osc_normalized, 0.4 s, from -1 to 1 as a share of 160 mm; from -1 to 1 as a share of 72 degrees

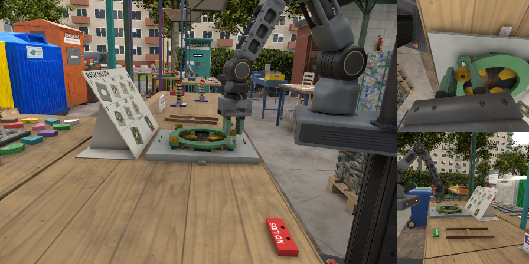R 369 204 94, 0 0 -100, 85 53 0, 29. Base. Camera 222 1007 302, 30 -92 -26, -95 -32 3

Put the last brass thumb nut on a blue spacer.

[-0.001, 0.003, -0.008, 0.006, -0.002, 0.003, 0.59, 0.000, 0.000, 0.000]
